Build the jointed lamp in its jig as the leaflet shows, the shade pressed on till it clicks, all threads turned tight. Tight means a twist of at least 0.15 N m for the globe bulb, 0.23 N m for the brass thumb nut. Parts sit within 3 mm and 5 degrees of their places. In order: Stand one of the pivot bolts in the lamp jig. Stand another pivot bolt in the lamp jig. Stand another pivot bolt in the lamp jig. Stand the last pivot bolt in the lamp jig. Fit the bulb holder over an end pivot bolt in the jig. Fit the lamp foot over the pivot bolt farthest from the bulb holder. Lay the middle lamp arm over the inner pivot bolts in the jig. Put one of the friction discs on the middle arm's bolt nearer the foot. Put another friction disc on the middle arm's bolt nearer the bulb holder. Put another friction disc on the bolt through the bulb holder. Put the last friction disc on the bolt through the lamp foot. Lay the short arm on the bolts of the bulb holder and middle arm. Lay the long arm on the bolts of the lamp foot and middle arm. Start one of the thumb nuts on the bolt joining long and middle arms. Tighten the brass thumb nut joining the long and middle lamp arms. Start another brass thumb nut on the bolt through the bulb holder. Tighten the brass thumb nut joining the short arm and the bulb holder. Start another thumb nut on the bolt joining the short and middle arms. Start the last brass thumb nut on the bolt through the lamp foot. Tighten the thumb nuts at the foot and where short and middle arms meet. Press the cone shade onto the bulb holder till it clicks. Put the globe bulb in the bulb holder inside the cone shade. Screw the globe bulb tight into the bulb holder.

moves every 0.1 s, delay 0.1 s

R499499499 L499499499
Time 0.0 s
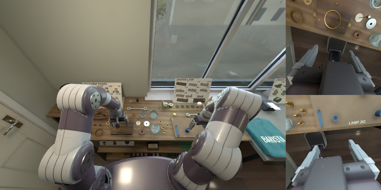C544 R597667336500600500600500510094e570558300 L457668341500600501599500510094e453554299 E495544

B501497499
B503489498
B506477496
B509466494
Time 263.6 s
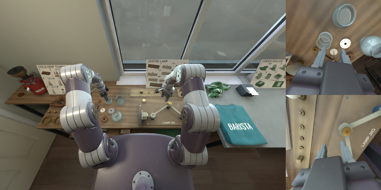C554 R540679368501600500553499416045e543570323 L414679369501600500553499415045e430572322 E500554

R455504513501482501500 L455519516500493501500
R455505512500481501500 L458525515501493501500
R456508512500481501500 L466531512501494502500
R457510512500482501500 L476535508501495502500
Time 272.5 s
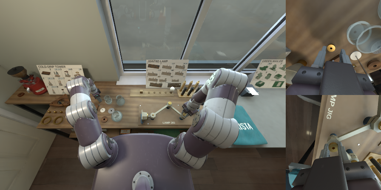C554 R584686333500600500452500588029e571565308 L393699377500600500565500424045e417597329 E500554

R500504499
R500499499
hold
hold
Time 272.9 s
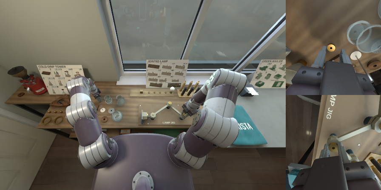C554 R584686333500600500452500588029e571565309 L393699377500600500565500424045e417597329 E500554

hold
hold
hold
R499499499 L498504500
L496509500
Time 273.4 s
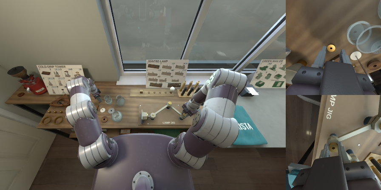C554 R584686333500600500452500588029e571565309 L393699377500600500565500424045e417597329 E500554

L495514500
L497517500
L498514500
L499510499
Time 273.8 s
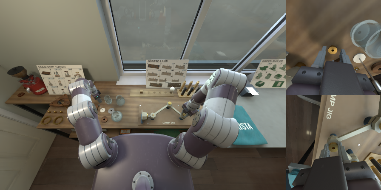C554 R584686333500600500452500588029e571565308 L391706377500600500565500424045e416604330 E500554

L500505499
hold
hold
L500499499500500500460
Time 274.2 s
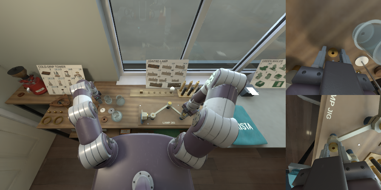C554 R584686333500600500452500588029e571565308 L391708377500600500565500424045e415605330 E500554

L500499499500500500460
L500499499500500500461
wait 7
L499499499
hold
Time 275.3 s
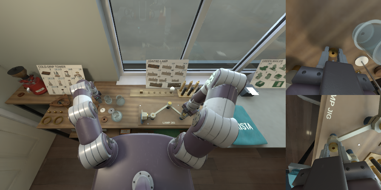C554 R584686333500600500452500588029e571565308 L391708377500600500565500424029e415605330 E500554

hold
hold
L500491499
L500481499
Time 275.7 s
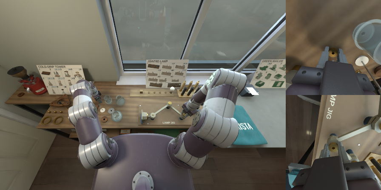C554 R584686333500600500452500588029e571565308 L391707377500600500565500424029e416604330 E500554

L500467499
L502458498500499500500
L509456495500490500500
L518460492499481499500
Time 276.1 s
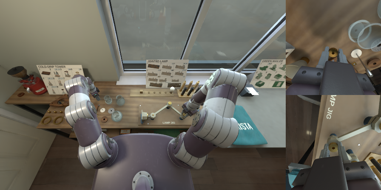C554 R584686333500600500452500588029e571565308 L392691377499600501569501428029e418590327 E500554

L529469489499477499500
L537478486499475500500
L542484484499475500500
L543488483499475499500
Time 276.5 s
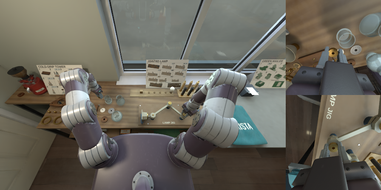C554 R584686333500600500452500588029e571565309 L406681372499600501590501457029e426576324 E500554

L544493483500475499500
L544495483500475499500
L544496483499475499500
L544498483499474499500
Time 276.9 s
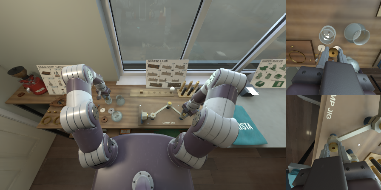C554 R584686333500600500452500588029e571565309 L425679366499600501600501492029e437568320 E500554

L544499483500474499500
L544499483500475499500
L544500483500475499500
L544500483499475499500
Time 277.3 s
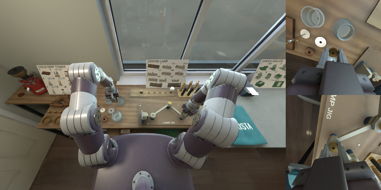C554 R584686333500600500452500588029e571565309 L444679359499600501595500530029e447564317 E500554

L544500483499475499500
L544499483500475500500
L544500483500475500500
L544499484500475499500
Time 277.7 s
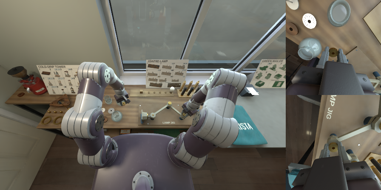C554 R584686333500600500452500588029e571565309 L463679353499600500578501562029e458562314 E500554

L544500484500475499500
L544500483500475499500
L544499483500475499500
L544499483500474499500
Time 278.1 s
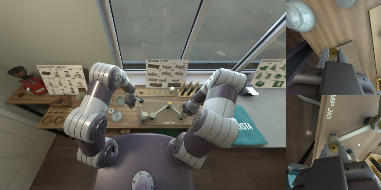C554 R584686333500600500452500588029e571565309 L482679346499600500550500586029e469561311 E500554

L543500484500474499500
L543500484500475499500
L544499484500475499500
L544500483500475499500
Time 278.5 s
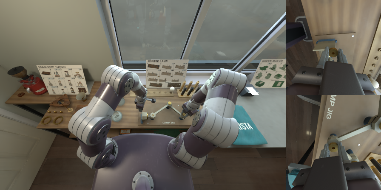C554 R584686333500600500452500588029e571565309 L501679340499600500515500599029e480562307 E500554

L541501484500476499500
L537503486500478499500
L527506490500483499500
L516507494500489499500
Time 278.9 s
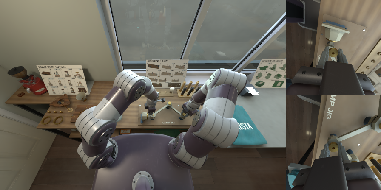C554 R583686333500600500452500588029e570565309 L516680335499600500484500599029e489565304 E500554

L507505496500494499500
L502501498
hold
hold
hold
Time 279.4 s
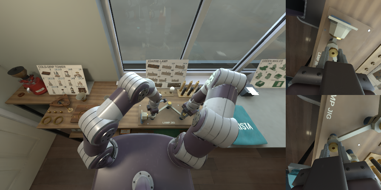C554 R583686333500600500452500588029e571565309 L518682334500600500479500598029e490567304 E500554

hold
L498499499
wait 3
L502501498
L504503497
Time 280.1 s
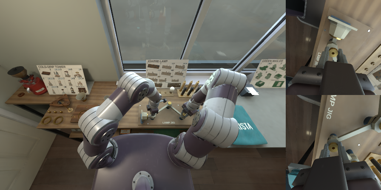C554 R583686333500600500452500588029e571565309 L518682334500600500479500598029e491567304 E500554

L504505497
L503504498
L502502499
L500500499
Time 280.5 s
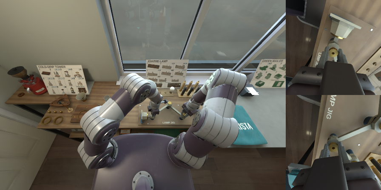C554 R583686333500600500452500588029e570565309 L520684333500600500479500598029e492568305 E500554

hold
hold
L499500499
L499502499
L499504499
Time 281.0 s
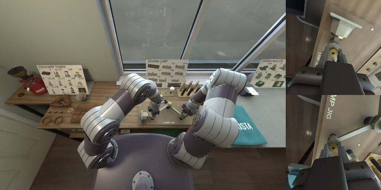C554 R583686333500600500452500588029e571565309 L520685333500600500479500598029e492569305 E500554

L499504499
L499503499
L499503499
L499504499
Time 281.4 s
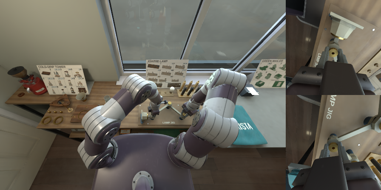C554 R583686333500600500452500588029e571565309 L520687333500600500479500598029e493570305 E500554

L499499499
hold
hold
hold
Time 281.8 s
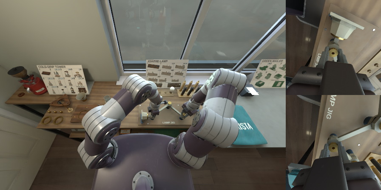C554 R583686333500600500452500588029e570565309 L520687333500600500479500598029e493570305 E500554

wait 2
R499501499 L499501499
R499503499500504500500 L499503499500504500500
R499503499500523500500 L499503499500523500500
R499503499500544500500 L499503500500544501500
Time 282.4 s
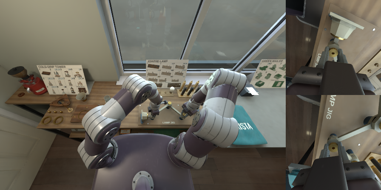C554 R584686334500600500458500591029e571565310 L520687334500600501485500599029e493570306 E500554

R499503499500554500500 L499503499499554501500
R499503499500556500500 L499503499499557500500
R499503499500557500500 L499504499499557500500
R499503500500557501500 L499503499499557500500
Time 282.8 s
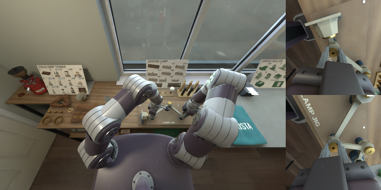C554 R584686334500600501534499594029e571565309 L520687334500600501559499580029e494570306 E500554

R499503500500557501500 L499503498499557501500
R499503500500557500500 L498503498499556501500
R499503500500557500500 L498503498499557501500
R499503500500556501500 L498504498499557501500
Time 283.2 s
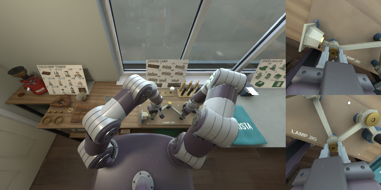C554 R584686334500600500593499537029e571565310 L521687334500600501599499510029e494570306 E500554

R499503500500556501500 L498503498499557501500
R499503500500557500500 L497503498499557501500
R499503500500557500500 L497503499499557501500
R499503500500557500500 L497503499499557501500
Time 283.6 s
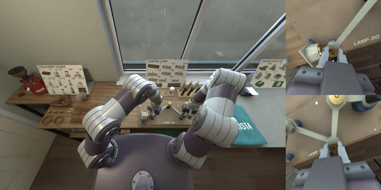C554 R584686334500600500590500456029e571565310 L521687334501600501574500433029e493570306 E500554

R499503500500557500500 L497503499500556501500
R499503500500557500500 L497503499500556501500
R500503500500557500500 L497503499500557501500
R500503500500556500500 L497503499500557501500
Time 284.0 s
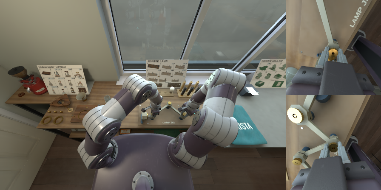C554 R584686334500600500528500404029e571565310 L521687334500600500500500400029e494570306 E500554

R500503500501557500500 L497503500500557501500
R500503500501557499500 L497503500500557501500
R500503499500556499500 L498503500500557500500
R499503499500557500500 L498503500500557500500
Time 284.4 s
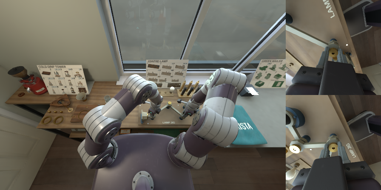C554 R584686334500600500448500415029e571565310 L521687334500600500426500433029e494570306 E500554

R499503499500557500500 L498503500500556501500
R499502499500557500500 L498503500500556501500
R499502499500557500500 L498502500500557500500
R499501499500553500500 L498502500499554500500
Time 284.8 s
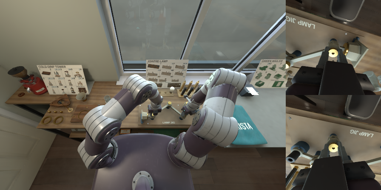C554 R584686334500600501402500482029e571565310 L520687334500600500400500509029e494570306 E500554

R499501499500533500500 L498502500500534500500
R499501499500513500500
hold
L498501500500501501500
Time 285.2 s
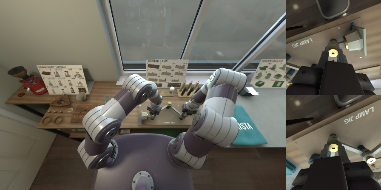C554 R584686334500600501403500522029e571565310 L520687333500600500412500548029e493570306 E500554

hold
hold
R499499499 L499499499500500500500
hold
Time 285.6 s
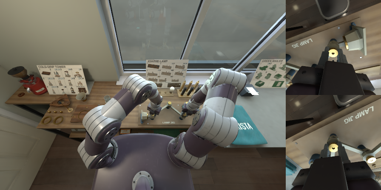C554 R583686334500600501403500523029e571565309 L520687333500600500412500548029e493570306 E500554

hold
hold
R499500499500500500510 L499500499500500500510
R499501499500496500500 L498501500500496501509
R499501500500477500500 L498502500501478501500
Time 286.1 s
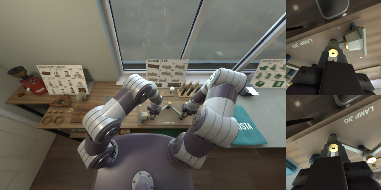C554 R583686333500600500402500522039e571565310 L520687333500600500412500548039e493570306 E500554

R499500500500458500500 L499501499501458500500
R499499499500448500500 L499499498501448500500
R499499498500446500500 L499499499501446500500
R499499499500446500500 L499499499501446500500
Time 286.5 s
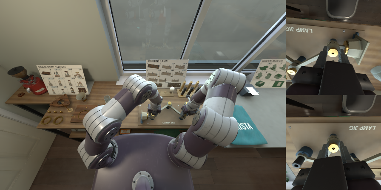C554 R583687333500600500408500461039e571565310 L520687333499600500401500488038e493571305 E500554

R499499499501447500500 L500499499500446500500
R499499499501446500500 L500499499500446500500
R499499499500446500500 L499500499501446500500
R499498499500446500500 L499499499501446500500
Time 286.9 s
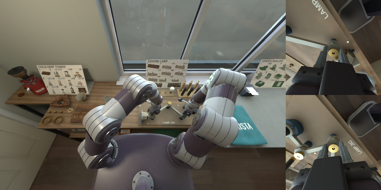C554 R583687333500600500464500407039e571565309 L520687333500600500440500420038e494571305 E500554

R499498499500446500500 L499499499500446500500
R499499499500446500500 L499499499500446500500
R499499500500447500500 L499500499501446500500
R499499499500447500500 L499499499501446500500
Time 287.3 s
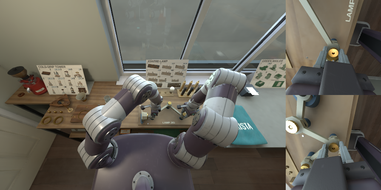C554 R583687333499600500542500409039e571565309 L520687333500600500516500401038e494571305 E500554

R499499499500446500500 L499499499500446500500
R499499499500446500500 L499499499500446500500
R499499499500446499500 L499499499501446500500
R499499499500446499500 L499499499501446500500
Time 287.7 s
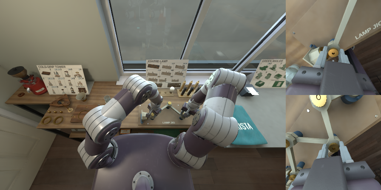C554 R583686333500600500594500467039e571565309 L520687333499600500582501443038e493571305 E500554

R499498499500446500500 L499499499501446500500
R499498499500447500500 L499499499500446500500
R499499499500447500500 L500499499500446500500
R499499499500446500500 L500499499501446500500
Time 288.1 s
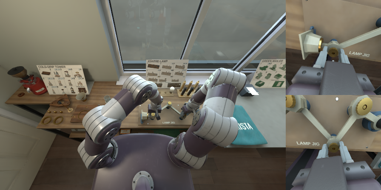C554 R583686333500600500589500545039e571565310 L520687333499600500598501520038e493571306 E500554

R500499499500446500500 L499499499501447500500
R499499498500446500500 L499499499501446500500
R499499499500447500500 L499499499501446500500
R499499499501446500500 L500499499501446500500
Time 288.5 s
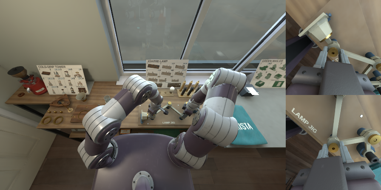C554 R583686333500600500530500595039e571565310 L520687333499600500553501584038e493571305 E500554

R499498499501446500500 L499499500501446500500
R499498499500447500500 L499499499501446500500
R499499499500450500500 L499499499501450500500
R499499499500468500500 L499499499501469500500
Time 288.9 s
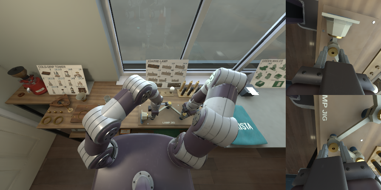C554 R583686333500600500453500588039e571565309 L520687333499600500477500597038e493571305 E500554

L499499499501489500500
hold
R499499499501500500462 L500499499500500500462
hold
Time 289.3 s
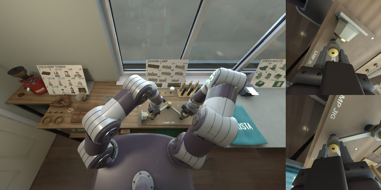C554 R583686333499600500437500578039e571565309 L520687333499600500459499591038e493571305 E500554

hold
hold
L499500499
R500501499 L500502499
R501503499500504499500 L501504499500504500500
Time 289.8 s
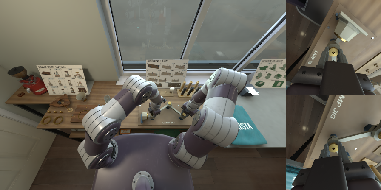C554 R583686333499600501437499577029e571565309 L521687333499600500459499591029e494571305 E500554

R501504500500524499500 L501504499500524499500
R502504500499544500500 L501504499499544499500
R502504499499554500500 L501504500499554500500
R501504499500557500500 L501504500499557500500
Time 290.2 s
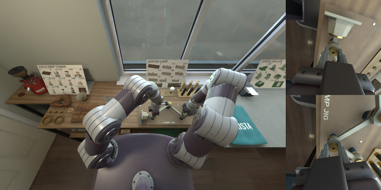C554 R585686334500600500485500599029e572565310 L522687334499600500511500599029e495571306 E500554

R501504499500557500500 L501504500499557500500
R501504499500557500500 L501504500499557499500
R501504500499557500500 L501504500499557499500
R500503500499557501500 L501504500499556500500
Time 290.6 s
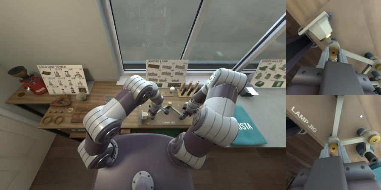C554 R585686334500600500564500577029e572565310 L521687334499600500582500558029e495571306 E500554

R500503499500557501500 L501504500500556500500
R501503499500557500500 L501504501500557499500
R501503499500557500500 L501504501499557499500
R500503499500556500500 L502504501499557499500
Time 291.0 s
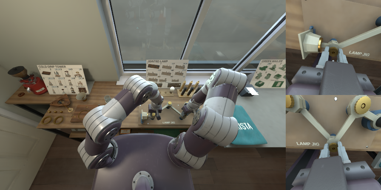C554 R585686334500600501600500504029e572565310 L521687334499600500598501479029e495571306 E500554

R500503499500557500500 L502504500500557499500
R501503499499557500500 L502504500500557499500
R500503499500557501500 L502504500500557500500
R500503499500557500500 L501504500500556500500
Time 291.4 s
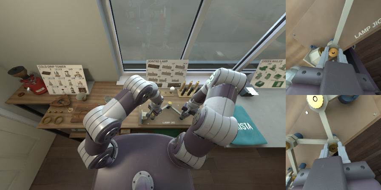C554 R585686334500600500570500429029e572565310 L521687333499600500549501413029e495571306 E500554

R500503499500557500500 L501504500499556499500
R500503499500557500500 L501504500499557499500
R500503499500557500500 L501504500500557500500
R500503499500556500500 L501504500500557500500
